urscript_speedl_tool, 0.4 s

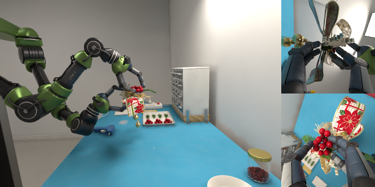R -32 91 652, 42 90 -7, -76 30 -58, 40, tips 0 -47 145, 12 9 146, -12 12 148. L -65 121 668, 97 -21 13, -23 -96 13, 39, tips 0 28 145, 12 -28 147, -12 -27 147. Camera 364, -1 17 99, 100 6 0

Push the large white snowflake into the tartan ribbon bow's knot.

speedl(in_tool([-0.001, -0.001, -0.001, 0.00, 0.00, 0.00]), a=5) # right
rq_move(204) # right
set_thumb([0.000, 0.000, 0.000]) # right
set_index([0.000, 0.000, 0.000]) # right
set_middle([0.000, 0.000, 0.000]) # right
speedl(in_tool([0.000, 0.000, 0.000, 0.00, 0.00, 0.00]), a=5) # left
rq_move(177) # left
set_thumb([0.000, 0.000, 0.000]) # left
set_index([0.000, 0.000, 0.000]) # left
set_middle([0.000, 0.000, 0.000]) # left
